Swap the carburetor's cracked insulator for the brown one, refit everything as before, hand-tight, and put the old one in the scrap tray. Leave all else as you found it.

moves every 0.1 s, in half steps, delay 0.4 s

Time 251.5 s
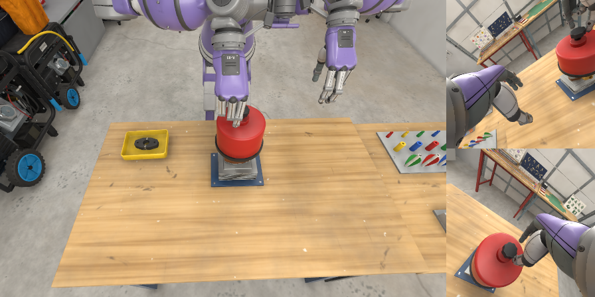C555 R508590335500600501504501400021t514521624i515570625m506543574r490540566e438551391 L564591362500600500496500600070t515495624i524410625m506411625r490460566e624561429

R474500552t503504500
R446498520t498500500
R436500500t496498500
R428502490e442502518
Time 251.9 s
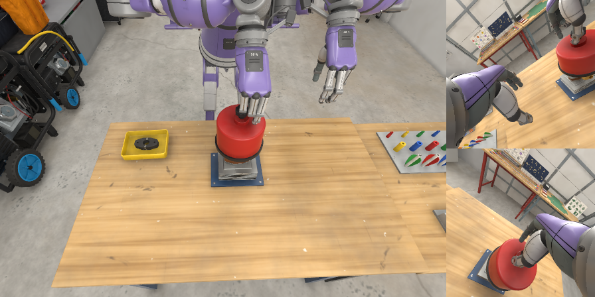C555 R519591340500600501504501400022t516520625i515572625m506544574r490540566e446549389 L565591361500600500496500600070t515495624i524410625m506411625r490460566e624560429

R448502466i497487499
R486498438i499489499
R528502448i500497500
R554502480i500501500
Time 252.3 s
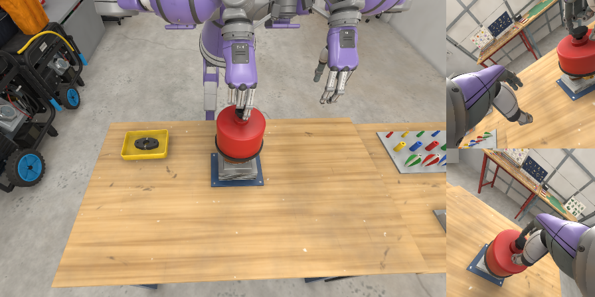C555 R510590344500600500505500400026t516522624i516583626m506544574r490540566e438550391 L565591361500600500496500600070t515495624i524410625m506411625r490460566e624561429

R562500500
R568500510t510503501
R550500538t516510501e526486500
R518502562t514515500e488482510
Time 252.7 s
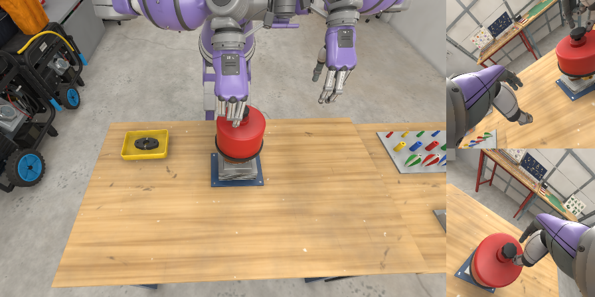C555 R509590335500600501504501400023t510519624i515570625m506543574r490540566e437551391 L564591361500600500496500600070t515495624i524410625m506411625r490460566e624561429

R472500552t503505499e458488514
R446498520t498500500
R438500500
R428502490t497498500i497494499
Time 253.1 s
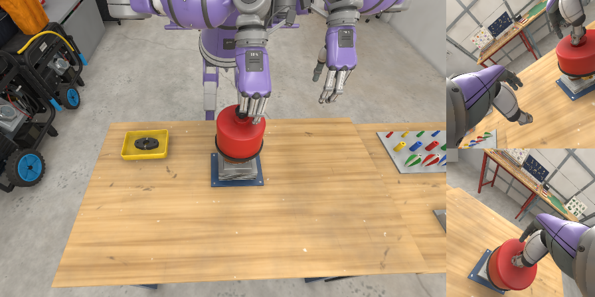C555 R519590340500600501504501400023t516520625i515572625m506544574r490540566e446550389 L565591361500600500496500600070t515495624i524410625m506411625r490460566e624561429

R448502466i498486499
R486500438i500488499
R530502446i500498500
R554502480i500501500e552492488
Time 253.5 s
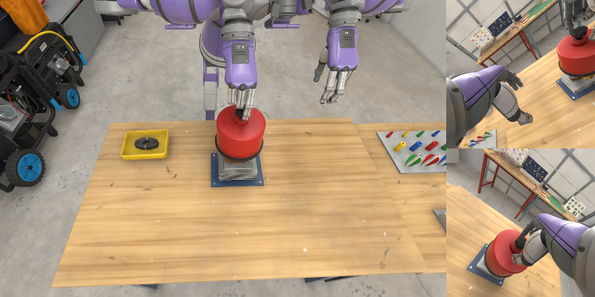C555 R511590344500600500505500400026t516522625i516583626m506544574r490540566e438549391 L565591361500600500496500600070t515495624i524410625m506411625r490460566e624561429

R562498500
R566498508t510504501
R548500536t516510501i500501500
R516502562t513515500
